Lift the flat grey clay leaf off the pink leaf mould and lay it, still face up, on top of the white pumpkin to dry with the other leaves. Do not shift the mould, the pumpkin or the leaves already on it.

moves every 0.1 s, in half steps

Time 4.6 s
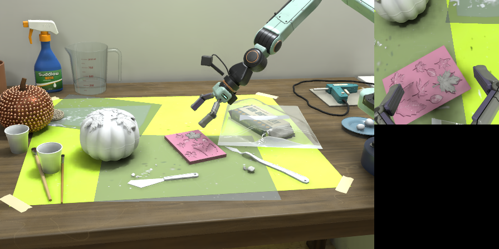C524 R510613511432572488483500599092e588529538

hold
R500502500500500500460
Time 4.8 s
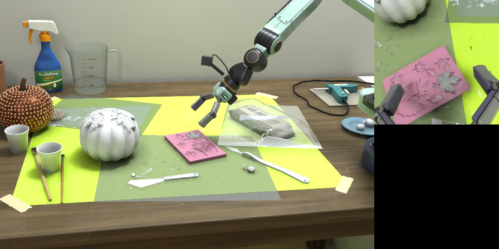C524 R510613512432572488483500599092e588529538

R494510502500500500460
R488522503500500500460
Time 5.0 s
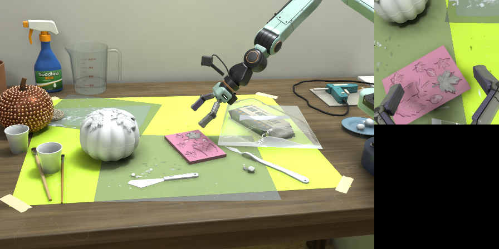C524 R509614512432572488483500599088e588530538

R486536504500502500460
R486544504500502500460
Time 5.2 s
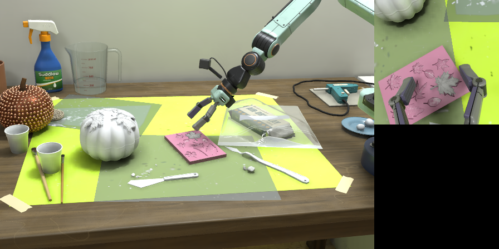C524 R508616512432572488484500599054e586532538

R489542502501502502477
R494534502501502502500
